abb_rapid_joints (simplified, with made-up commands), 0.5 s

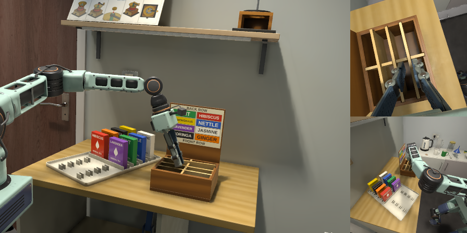R joints -1 79 -89 86 -111 -67 22, 419 -482 116, -11 -39 -91, -97 25 1, 19. Torso joints 374. Base. Camera -654 -468 503, 98 1 -21, 3 -100 8
MoveAbsJ [-1.2,78.8,-88.7,85.9,-110.5,-67.2,22.0], v10, fine, tool0;
g_MoveTo 19.1;
Set_torso [373.5];
Set_base [0.0,0.0,0.0];

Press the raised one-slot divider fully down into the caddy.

MoveAbsJ [9.1,80.5,-88.3,65.6,-112.5,-72.0,32.1], v200, fine, tool0;
g_MoveTo 14.1;
Set_base [-0.2,0.0,0.0];
